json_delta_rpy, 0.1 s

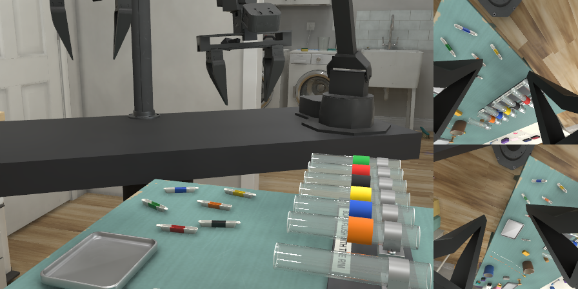R 327 -145 238, 0 -1 -100, -5 100 -1, 59. L 343 95 164, 5 5 -100, 5 100 5, 66. Camera 1050 -171 273, -93 28 -25, 29 96 0

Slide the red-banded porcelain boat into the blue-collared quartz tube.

{"right": {"position": {"x": 6.3, "y": 4.0, "z": 5.6}, "rotation": {"roll": 0.4, "pitch": -1.3, "yaw": 2.9}, "grip": 0.78}}
